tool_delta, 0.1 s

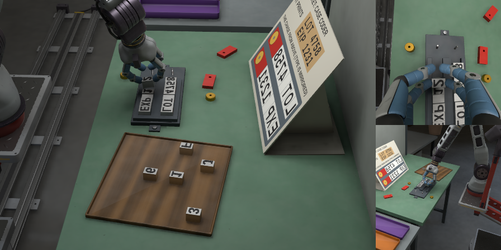R -112 860 1365, 15 90 41, 99 -15 -4, 6, tips 18 -12 143, 18 9 142, -18 21 146, -18 -21 146. Camera 927, 0 60 80, 100 1 0

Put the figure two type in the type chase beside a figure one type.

R496499508500501500499t500500500i500499500m500489497r500512496
